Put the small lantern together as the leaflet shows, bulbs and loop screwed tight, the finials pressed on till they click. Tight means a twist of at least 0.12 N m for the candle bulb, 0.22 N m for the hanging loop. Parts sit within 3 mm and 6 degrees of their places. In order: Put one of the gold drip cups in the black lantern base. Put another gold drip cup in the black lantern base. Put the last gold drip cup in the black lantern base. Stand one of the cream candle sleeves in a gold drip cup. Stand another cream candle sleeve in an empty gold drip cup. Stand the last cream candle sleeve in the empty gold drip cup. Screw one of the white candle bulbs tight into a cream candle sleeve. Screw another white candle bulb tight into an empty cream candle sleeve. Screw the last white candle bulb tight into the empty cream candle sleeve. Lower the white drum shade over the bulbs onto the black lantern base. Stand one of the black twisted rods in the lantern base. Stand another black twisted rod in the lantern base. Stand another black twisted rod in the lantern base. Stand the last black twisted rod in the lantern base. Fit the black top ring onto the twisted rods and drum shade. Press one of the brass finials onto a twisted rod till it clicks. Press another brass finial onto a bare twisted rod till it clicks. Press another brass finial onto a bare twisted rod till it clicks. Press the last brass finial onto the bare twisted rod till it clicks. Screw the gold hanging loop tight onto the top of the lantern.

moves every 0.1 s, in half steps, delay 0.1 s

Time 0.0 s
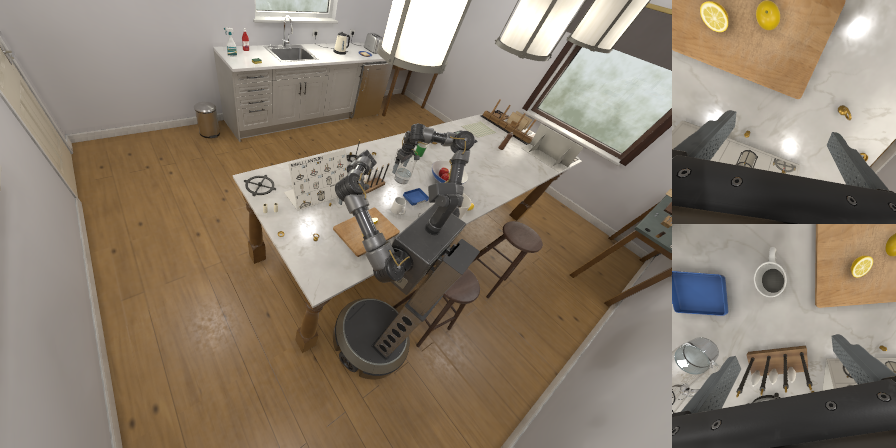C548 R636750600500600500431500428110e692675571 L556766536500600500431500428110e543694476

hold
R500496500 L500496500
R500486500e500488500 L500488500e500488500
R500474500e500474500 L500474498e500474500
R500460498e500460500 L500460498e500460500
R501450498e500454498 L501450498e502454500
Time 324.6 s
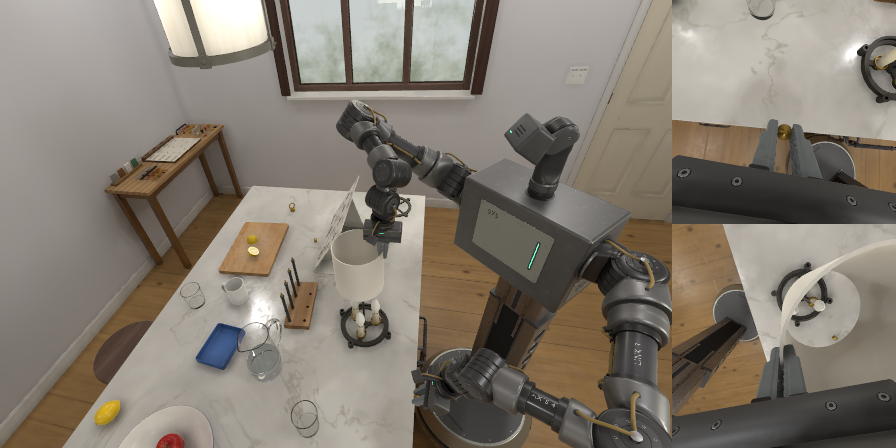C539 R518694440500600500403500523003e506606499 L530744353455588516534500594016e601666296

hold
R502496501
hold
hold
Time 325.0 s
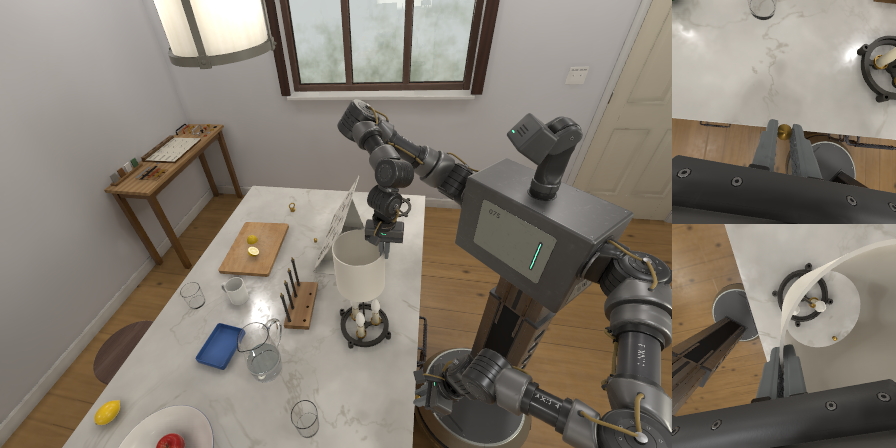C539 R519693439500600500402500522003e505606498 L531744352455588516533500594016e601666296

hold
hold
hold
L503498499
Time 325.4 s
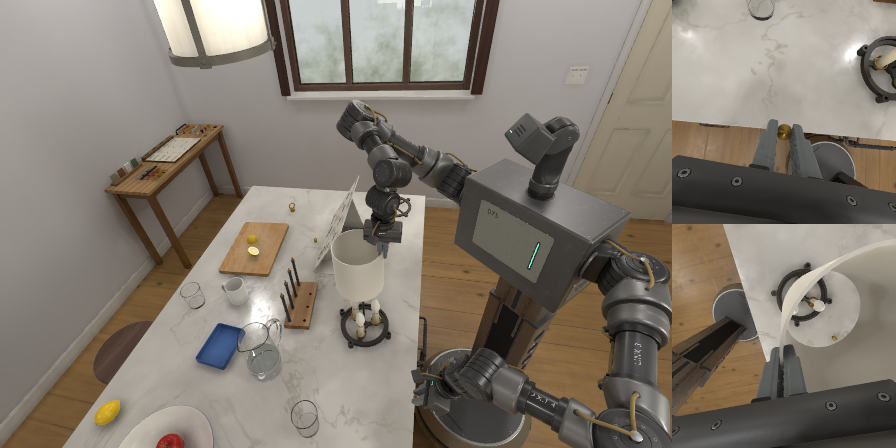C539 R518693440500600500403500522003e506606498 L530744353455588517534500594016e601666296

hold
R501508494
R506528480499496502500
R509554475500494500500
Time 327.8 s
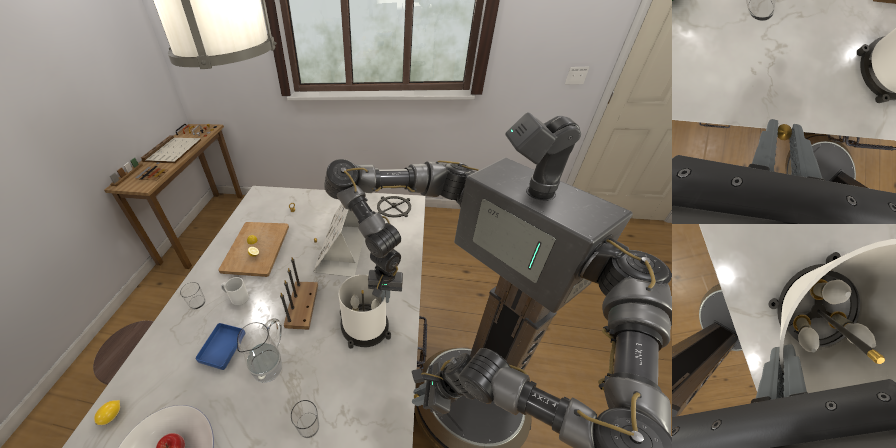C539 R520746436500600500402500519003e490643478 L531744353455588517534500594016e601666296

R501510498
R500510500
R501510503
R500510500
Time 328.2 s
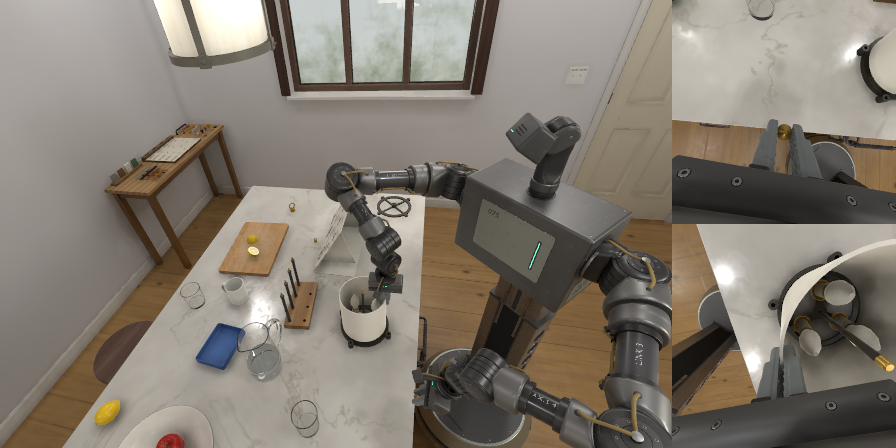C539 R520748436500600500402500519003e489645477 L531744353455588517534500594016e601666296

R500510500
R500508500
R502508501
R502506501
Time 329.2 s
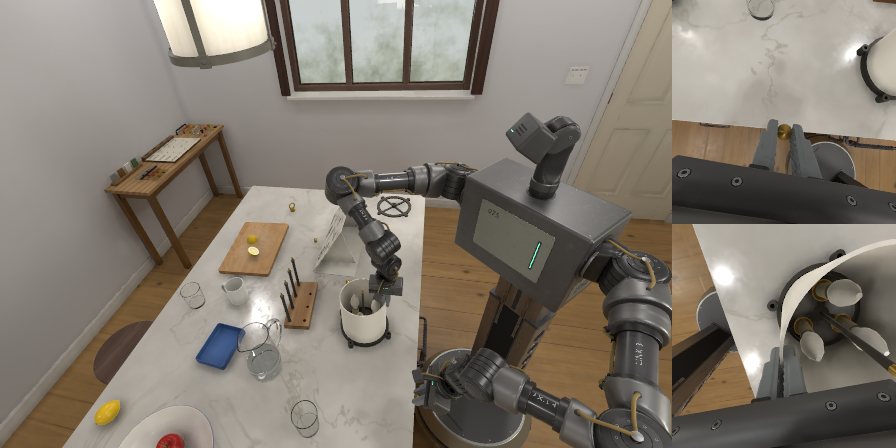C539 R520751436500600500402500519003e489648476 L531744353455588517534500594016e601666296

hold
hold
R500488500
R500462500
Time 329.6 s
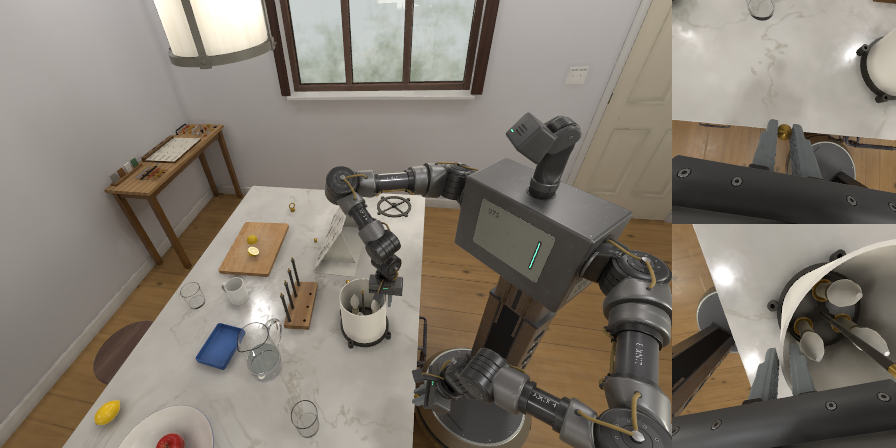C539 R520751436500600500402500519014e489648477 L531744353455588517534500594016e601666296

R494434503501504498520e509440516
R483418511501510498500e512426536
R464422524500520500500
R438440539500534500500
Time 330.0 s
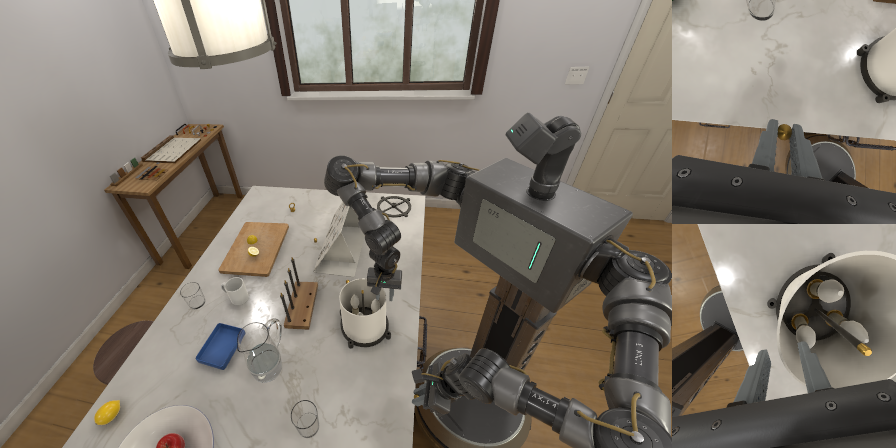C539 R519740437500600500402500522034e490639480 L531744353455588517534500594016e601666296

R417464553501546498500
R404484560501552498500
R402498559500552500500
R403502557502554501500e509510571
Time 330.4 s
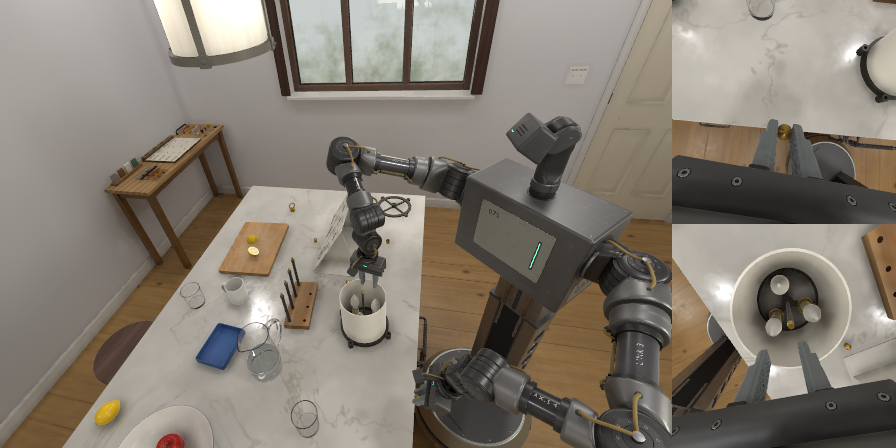C539 R504732446501600500412501548034e492634499 L531744353455588517534500594016e601666296

R405502558502554501500e511508560
R405500558501554503500e511510551
R402502559501552503500e509512543
R402504561500554500500
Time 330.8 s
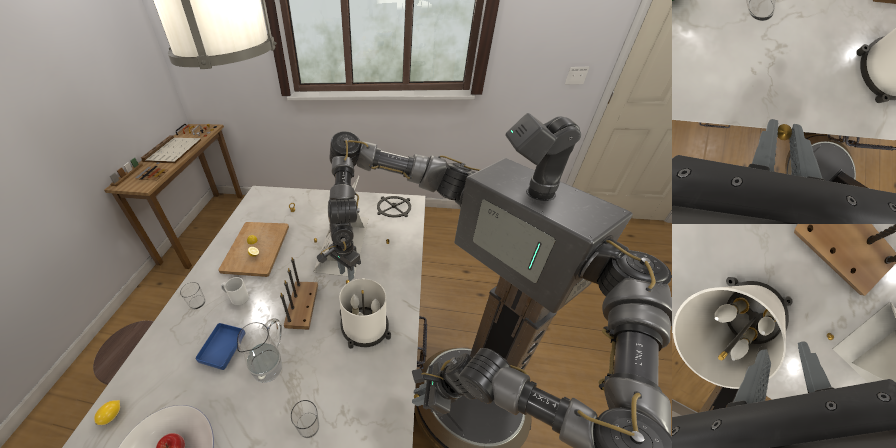C539 R485732458501600500436500576034e494636512 L531744353455588517534500594016e601666296

R402504561500554500500
R402502559502554501500
R403502557501552503500
R404502555501552503500
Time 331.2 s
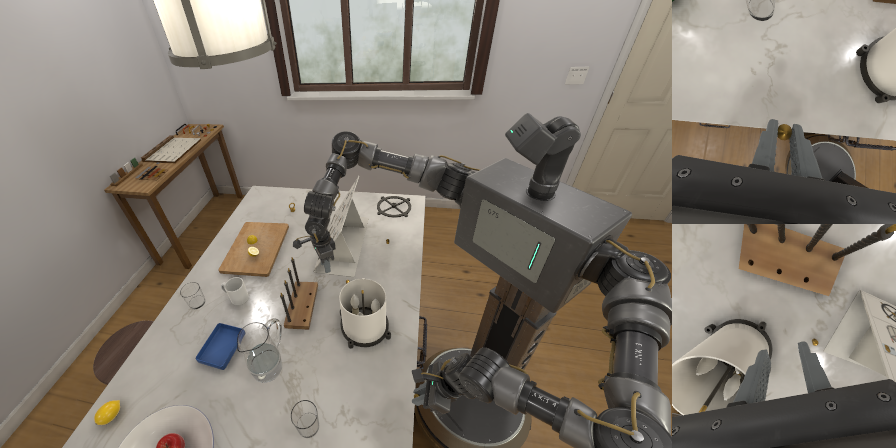C539 R466733470501600500468501595034e495639517 L530744353455588516534500594016e601666296

R403502557501554503500
R403502557502554501500
R409504555502550501500
R420502548502544501500
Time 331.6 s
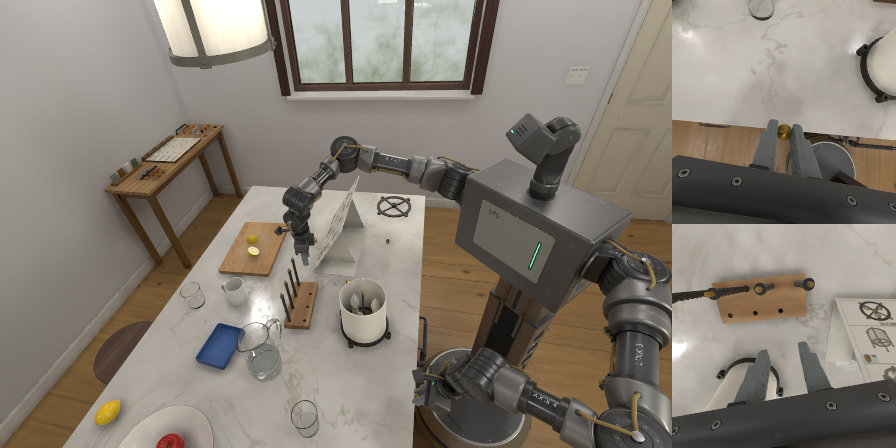C539 R447733481501600499504500600034e494643515 L531744353455588516534500594016e601666296

R435500536501534503500
R453500525501524503500
R472500514502516501500
R487500507
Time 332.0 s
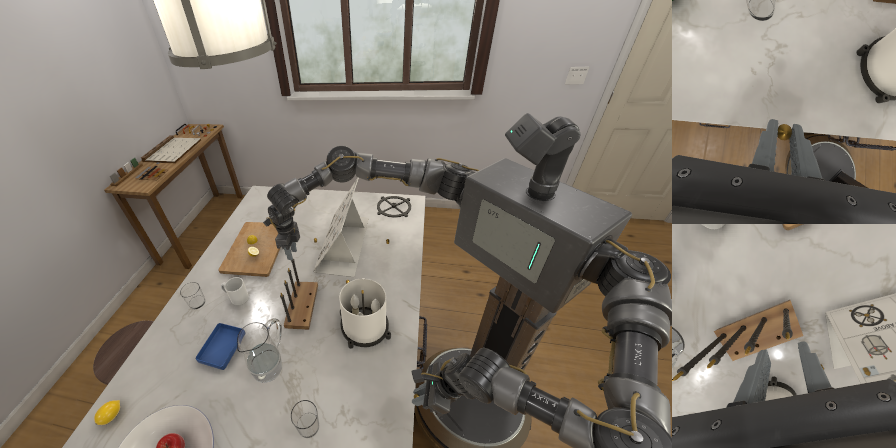C539 R433733489501600500529500596034e491647506 L530744353455588516534500594016e601666296

hold
hold
hold
hold
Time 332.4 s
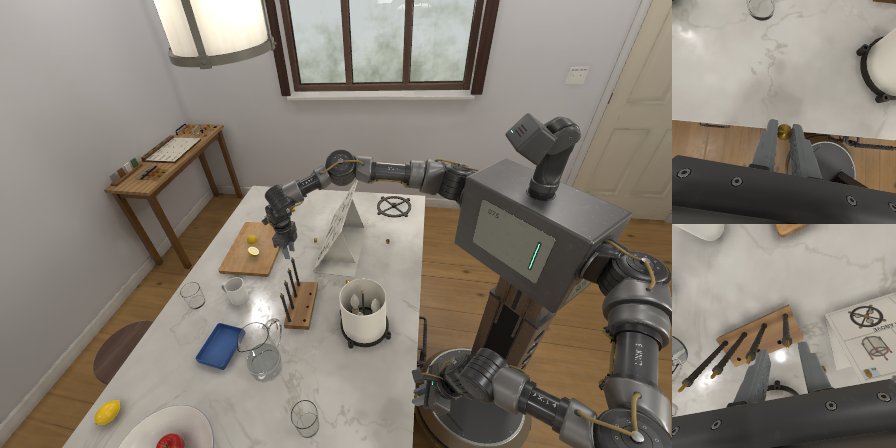C539 R432734490501600500532500595034e490648504 L531744353455588517534500594016e601666296

hold
hold
R498500499
hold
hold
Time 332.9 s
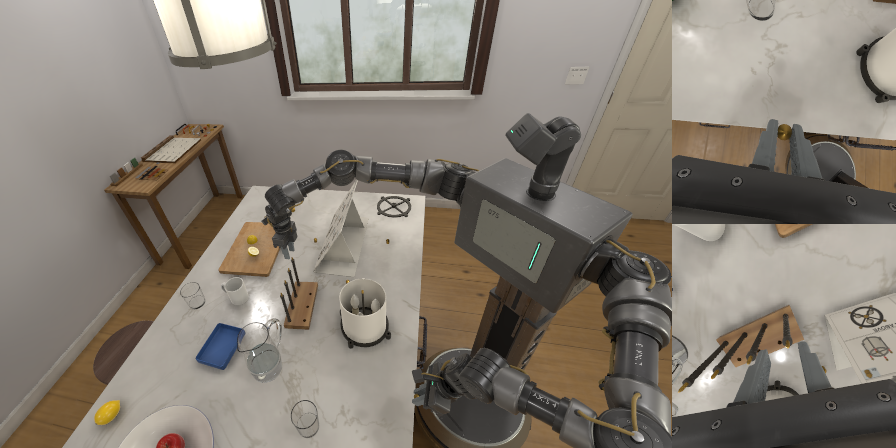C539 R431734490501600500532500595034e490648503 L531744353455588517534500594016e601666296

hold
R505520503499500502500
R506540506
R506556506
R503556504
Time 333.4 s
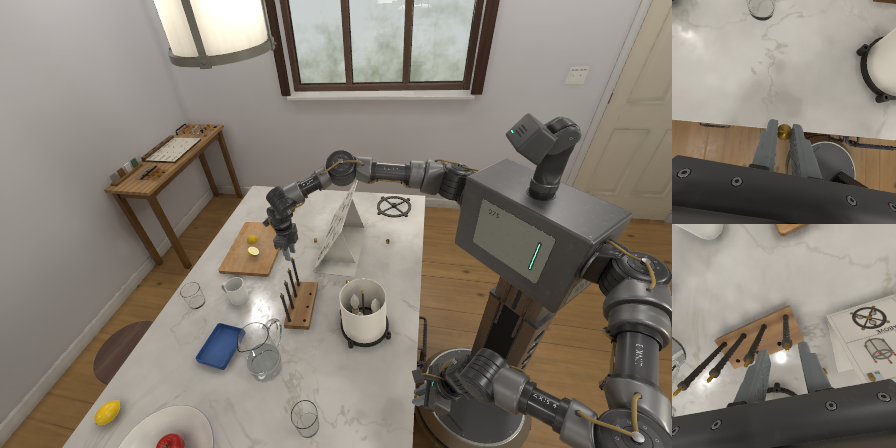C539 R432737491500600500532500595034e490650505 L531744353455588517534500594016e601666296

R502552501e498540499
R500542500e499540497
R502526501e500524500
hold
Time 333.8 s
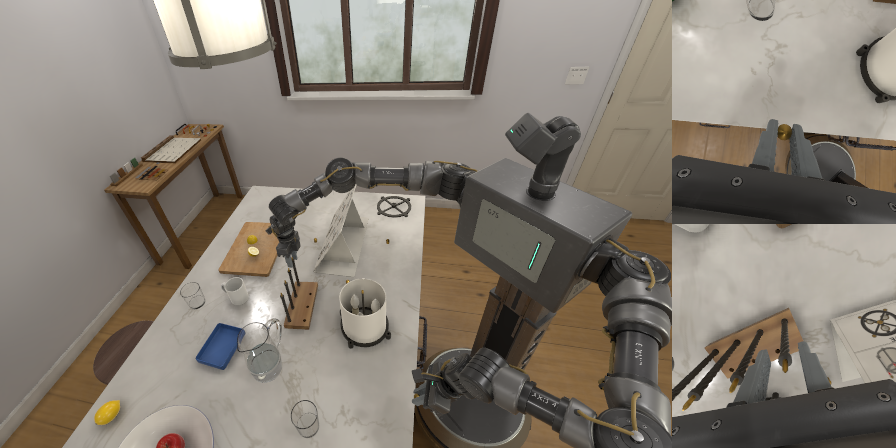C539 R432747491500600500532500595034e490657505 L530744353455588517534500594016e601666296

hold
hold
R500500500500500500466
hold
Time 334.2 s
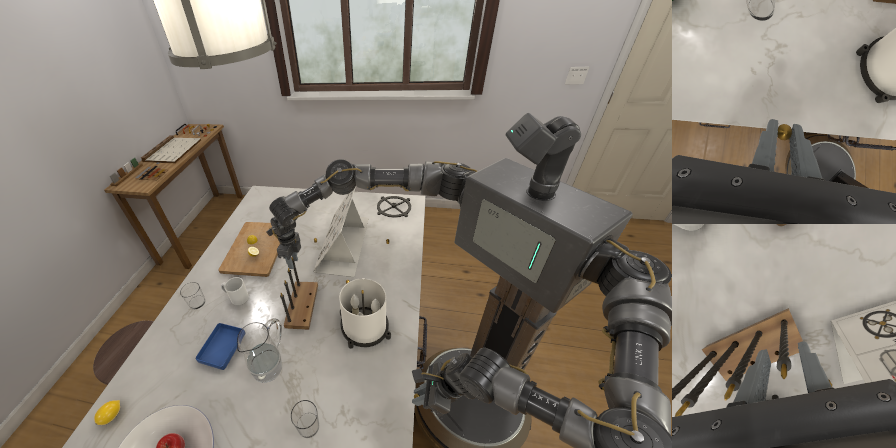C539 R433749491500600500532500595034e490658505 L531744353455588517534500594016e601666296

hold
R500498500
hold
hold
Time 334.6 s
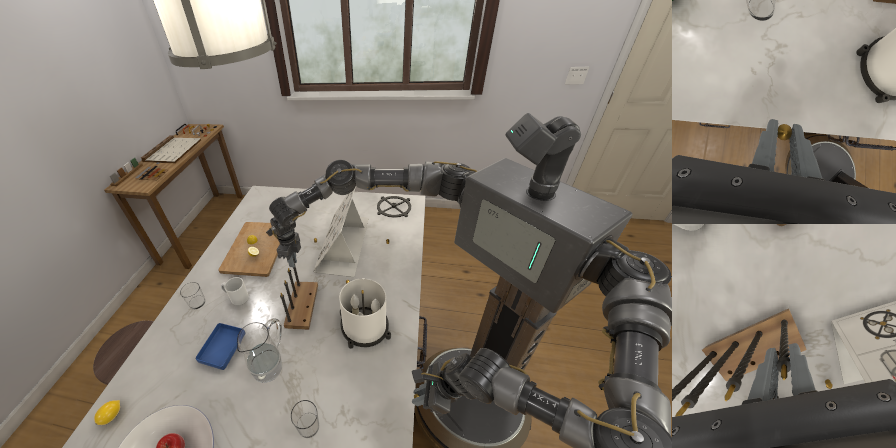C539 R432749491500600500532500595014e490658505 L531744353455588517534500594016e601666296

hold
hold
R500468500
R502438496500498500500
R515414481500490500500
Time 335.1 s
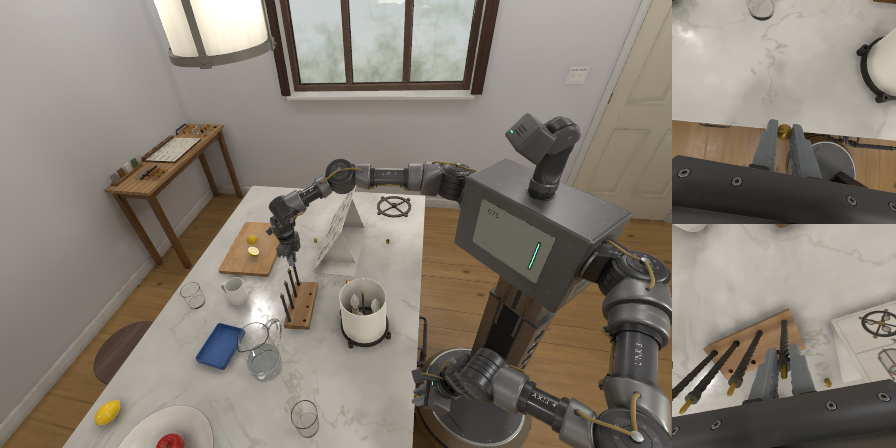C539 R432745491500600500532500595014e490657505 L530744353455588517534500594016e601666296

R533412461500480500500
R549422438500468500500
R561436421500460500500
R568448412501454498500
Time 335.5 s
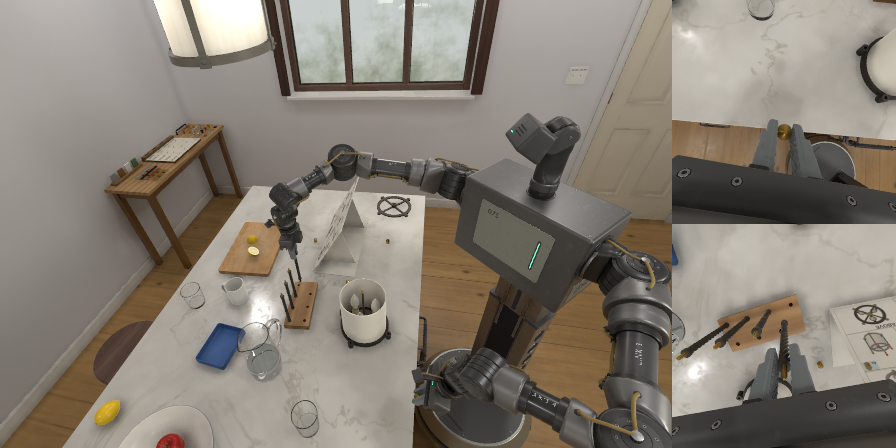C539 R439730483499600500517500599014e491646509 L531744353455588517534500594016e601666296

R567450409499454497500e508448486
R567450409499454497500e508444477
R569448410498454499500e506448472
R569448410500452500500e508448464
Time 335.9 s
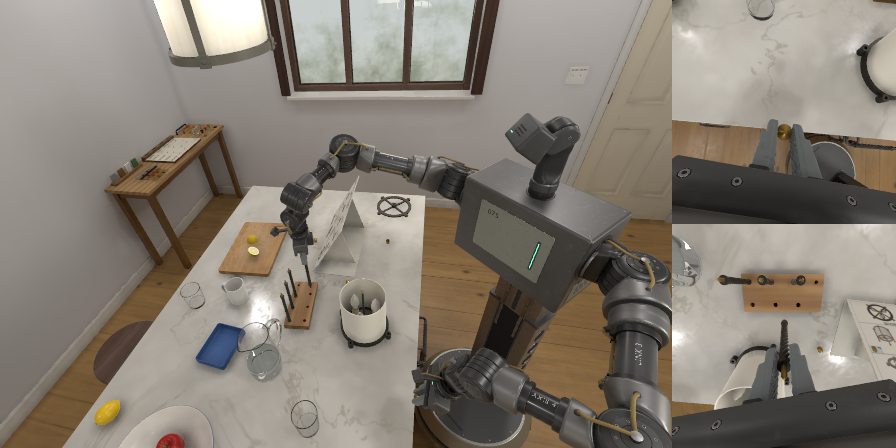C539 R452720465500600500485500599014e493637508 L530744353455588517534500594016e601666296

R568450412500454500500e510444456
R568450412500454500500e511446449
R569448410498454499500
R567450409499454497500
